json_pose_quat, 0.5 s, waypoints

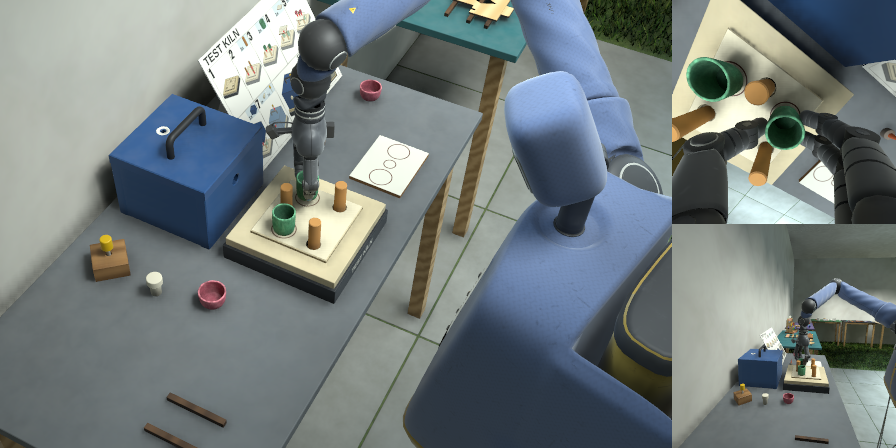R 644 -122 920, -1 1 -100, 73 -68 -1, 38, tips 0 -32 176, 15 29 178, -15 29 178. Base. Camera -203 842 2164, 42 -54 -73, -75 -66 5
{"arm": {"position": [0.644, -0.122, 0.920], "rotation": [0.004, -0.918, -0.397, 0.002], "gripper": 0.038, "thumb": [0.000, -0.032, 0.176], "index": [0.015, 0.029, 0.178], "middle": [-0.015, 0.029, 0.178]}, "base": [0.000, 0.000, 0.000]}

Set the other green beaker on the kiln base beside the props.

{"arm": {"position": [0.644, -0.122, 0.912], "rotation": [0.001, -0.918, -0.396, -0.002], "gripper": 0.043, "thumb": [0.000, -0.035, 0.177], "index": [0.015, 0.032, 0.178], "middle": [-0.015, 0.032, 0.178]}}
